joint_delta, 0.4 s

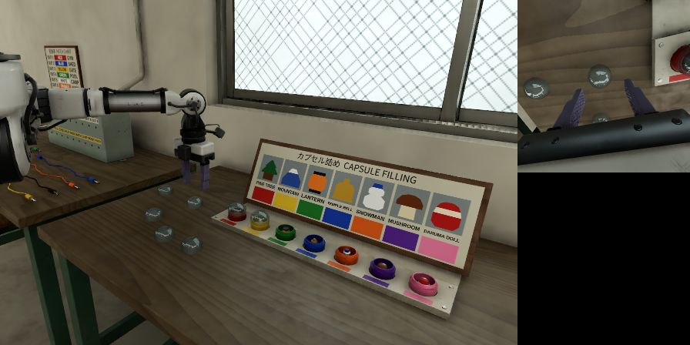R joints -68 90 91 101 -90 -89 -34, 730 155 75, 0 0 -100, 2 -100 0, 63. Torso joints 646. Base. Camera 137 -526 416, 75 58 -33, 62 -79 2

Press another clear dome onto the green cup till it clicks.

R493499506493502506514500 T498 B500500500
